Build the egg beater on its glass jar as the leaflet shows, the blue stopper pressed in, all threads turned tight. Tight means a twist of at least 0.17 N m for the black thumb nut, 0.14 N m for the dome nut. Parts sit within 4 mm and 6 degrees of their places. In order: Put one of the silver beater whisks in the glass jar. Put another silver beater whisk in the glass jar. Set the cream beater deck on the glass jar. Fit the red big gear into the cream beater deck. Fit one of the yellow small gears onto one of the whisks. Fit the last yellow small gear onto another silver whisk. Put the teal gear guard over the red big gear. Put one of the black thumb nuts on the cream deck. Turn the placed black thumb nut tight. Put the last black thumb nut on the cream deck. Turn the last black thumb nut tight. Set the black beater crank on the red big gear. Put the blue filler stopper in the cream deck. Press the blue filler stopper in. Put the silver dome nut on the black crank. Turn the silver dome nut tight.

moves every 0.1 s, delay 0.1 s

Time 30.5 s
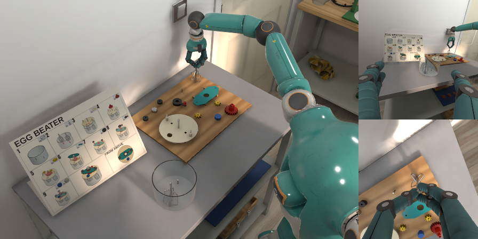C546 R520761586505600506594494533000t500493644i512507646m488503644e583695548 L517742351452508587588500548126t500575645i512426647m488426647e606779300

R500491499t500508497
R500490500
hold
R500499500
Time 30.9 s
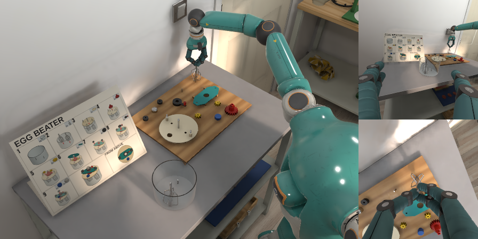C546 R520758586505600506594494533000t500493645i512507647m488502644e584694548 L517742351452508587588500548126t500575645i512426647m488426647e606779300

hold
hold
R499489494
R497479485
R495474471
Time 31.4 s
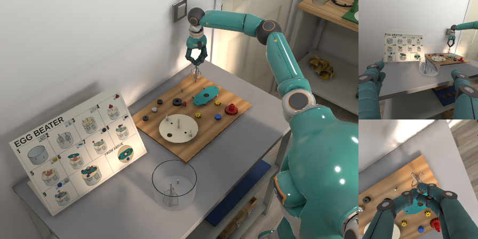C546 R520755585504600506594494533000t500493645i512507647m488502644e584694548 L517742351452508587588500548126t500575645i512426647m488426647e606779299

R494475457500499500500
R493480449500498500500
R492486446500497500500
R492491445500496500500
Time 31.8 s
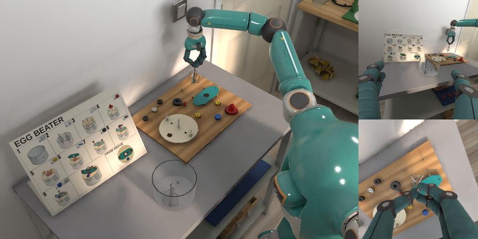C546 R517746566504600507593494535000t500493645i512507647m488502644e588692548 L517742351452508587588500548126t500575645i512426647m488426647e606779300

R492493445500496500500
R492494445499496499500
R492494445499495499500t500507497i500489495
R491494444499495500500
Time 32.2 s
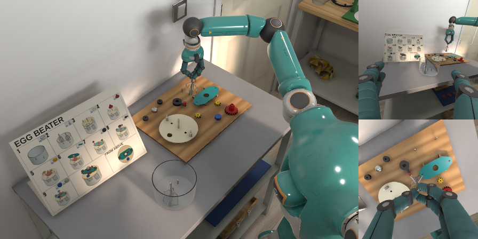C546 R514743542504600508591493541000t500493645i512507647m488502644e586691547 L517742351452508587588500548126t500575645i512426647m488426647e606779300

R491494444500495500500
R492494445500495500500
R492494445499495500500e472501491
R492493445499495500500
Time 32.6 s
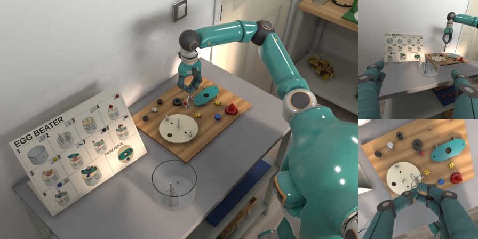C546 R510740518503600508588494547000t500493645i512507647m488502644e577693545 L517742351452508587588500548126t500575645i512426647m488426647e606779300

R492493444500495500500
R492494444500495499500
R492494445499495499500
R491494445499496500500
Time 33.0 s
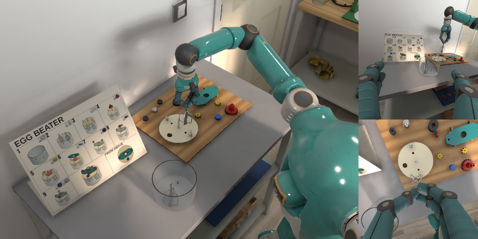C546 R507737494503600508584493554000t500493645i512507647m488502644e562693539 L517742351452508587588500548126t500575645i512426647m488426647e606779299

R491494445500496500500
R492494445500495500500e464497468
R492494445500495500500e466495464
R492498444e469494462
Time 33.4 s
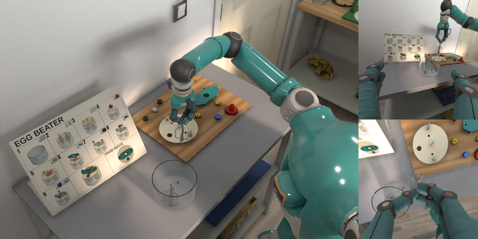C546 R503735470502600509580493560000t500493645i512507647m488502644e546693527 L517742351452508587588500548126t500575645i512426647m488426647e606779299

R492503446499498500500e474493463
R494506456499498500500e481494469
R495506467500498500500e486497475
R497505477
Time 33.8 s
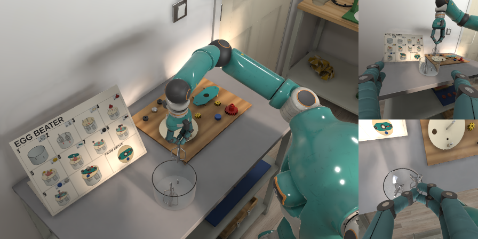C546 R500736450502600509578493562000t500493645i512507647m488502644e534691511 L517742351452508587588500548126t500575645i512426647m488426647e606779299

R498506483
R498504491
hold
hold
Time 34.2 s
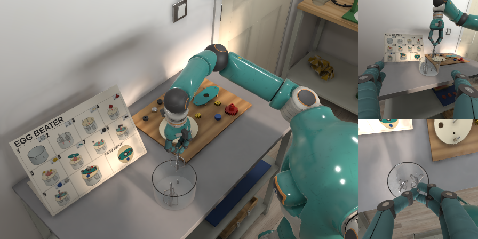C546 R499738443502600509578493562000t500493645i512507647m488502644e531691505 L517742351452508587588500548126t500575645i512426647m488426647e607779300

hold
R501506500
R502512500
R502519500501501499500
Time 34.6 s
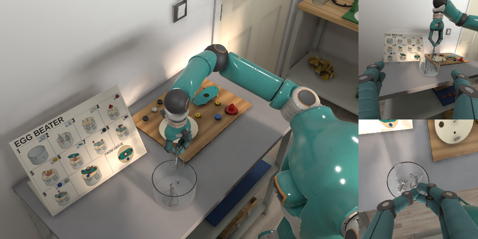C546 R500740444502600509578493563000t500493645i512507647m488502644e531691505 L517742351452508587588500548126t500575645i512426647m488426647e607779300

R501523500
R501523499
R501519500
R500514500i500488494
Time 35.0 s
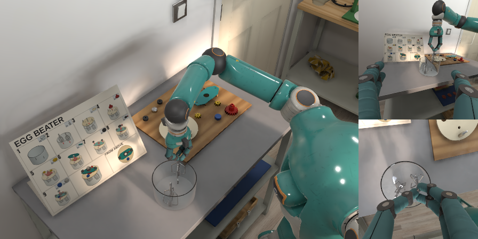C546 R500749443503600509578492562000t500493645i512507647m488502644e530695506 L517742351452508587588500548126t500575645i512426647m488426647e607779300

R500510500
R500508500
R500506500
R500504500
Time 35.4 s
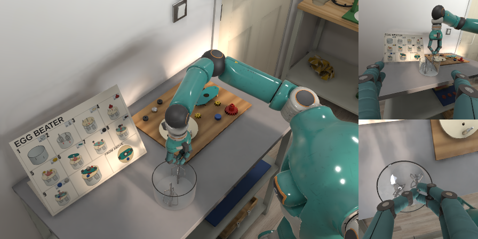C546 R500753443503600509578492562000t500493645i512506646m488502644e530697506 L517742351452508587588500548126t500575645i512426647m488426647e607779300

R500504500
R500503500
R500503500
hold
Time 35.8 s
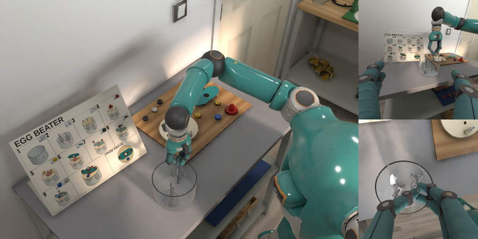C546 R500755443503600509578492562000t500493645i512506646m488502644e529698506 L517742351452508587588500548126t500575645i512426647m488426647e607779300

R500501500
hold
hold
hold
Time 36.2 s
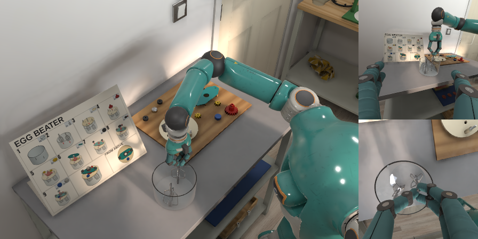C546 R500755443503600509578492562000t500493645i512506646m488502644e529699506 L517742351452508587588500548126t500575645i512426647m488426647e607779300

R499501501
R499502501
R499502501
R499501501
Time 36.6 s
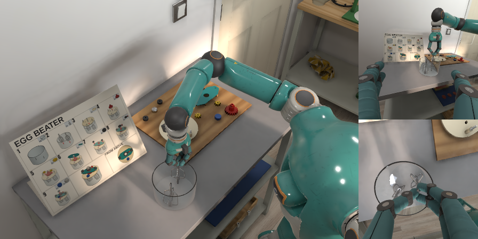C546 R500756444503600509578492562000t500493645i512506646m488502644e529699506 L517742351452508587588500548126t500575645i512426647m488426647e607779300

R499501501
R499502501
hold
R500502500
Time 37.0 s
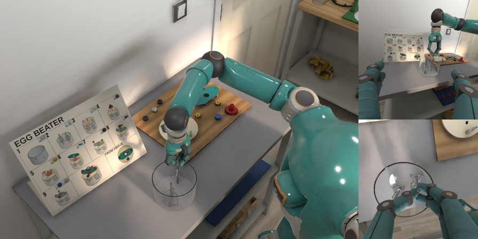C546 R500756444503600509578492562000t500493645i512506646m488502644e529699507 L517742351452508587588500548126t500575645i512426647m488426647e607779300

hold
R500502500
hold
R500502500
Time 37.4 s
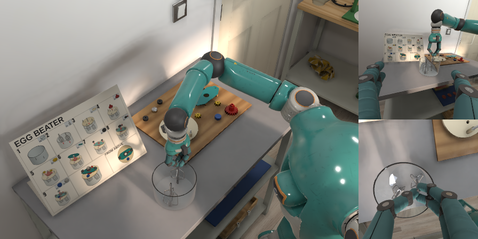C546 R500757444503600509578492562000t500493645i512506646m488502644e529700507 L517742351452508587588500548126t500575645i512426647m488426647e607779300

hold
R501502500
R501502500
R500503500
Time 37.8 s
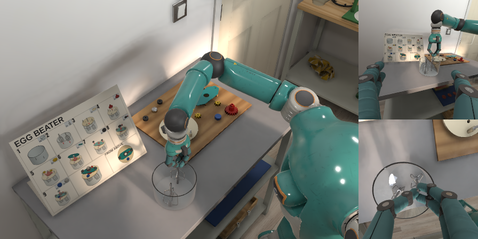C546 R500758444503600509578492562000t500493645i512506646m488502644e529700507 L517742351452508587588500548126t500575645i512426647m488426647e607779300

R500504500
R500505499
R500505499
R500506500
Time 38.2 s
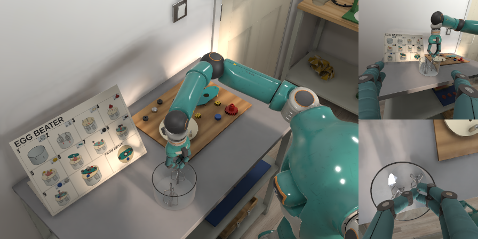C546 R500760444503600509578492562000t500493645i512506646m488502644e529701507 L517742351452508587588500548126t500575645i512426647m488426647e607779300

R500506500
R500505500
R500504499
R500503500
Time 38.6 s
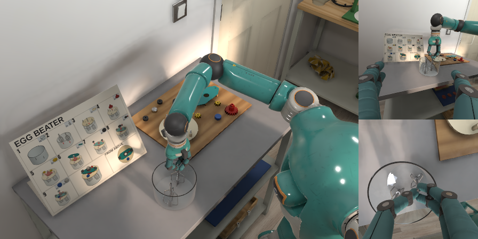C546 R500762444503600509578492562000t500493645i512506646m488502644e529702507 L517742351452508587588500548126t500575645i512426647m488426647e607779300

R501502500
hold
R500501500
hold
R500500500
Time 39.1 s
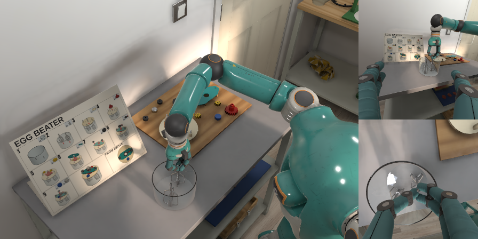C546 R500763444503600509578492562000t500493645i512506646m488502644e529702507 L517742351452508587588500548126t500575645i512426647m488426647e607779300

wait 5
Rt500506497
Rt500503499i500494498m500499500
Rt500499500i500501500m500501500
Rt500499500i500502500m500502500
Rt500497500i500503500m500503500
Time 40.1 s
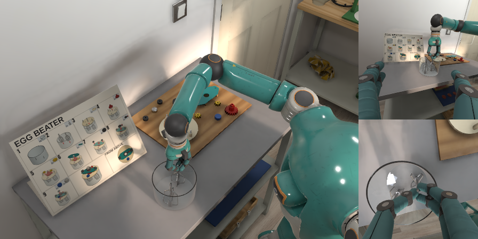C546 R500763444503600509578492562000t500492645i512507647m488502644e529702507 L517742351452508587588500548126t500575645i512426647m488426647e607779300

Rt500496500i500503500m500504500
Rt500491500i500509500m500510501
Rm500510502
Ri500506500m500509502
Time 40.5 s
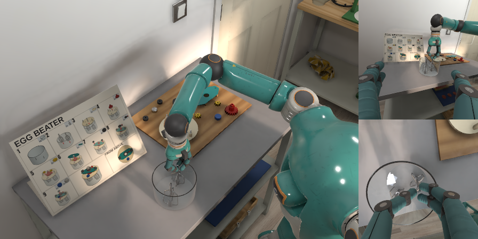C546 R500763444503600509578492562004t500488645i512511647m488507644e529702507 L517742351452508587588500548126t500575645i512426647m488426647e607779300

Rm500506501
Rm500504501
hold
hold
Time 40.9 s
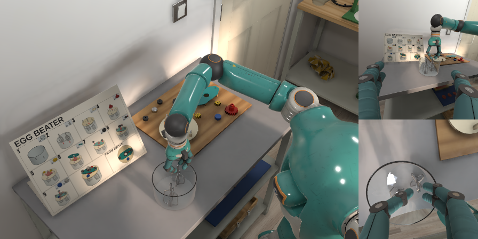C546 R500763444503600509578492562017t500482645i512517647m488516646e529702507 L517742351452508587588500548126t500575645i512426647m488426647e607779300

R500488500t500495500i500506500m500506500
R500476502t500486500i500514500m500514500
R500472514500497500500t500478500i500522500m500522500
R500477528499493500500t500474500i500526500m500526500
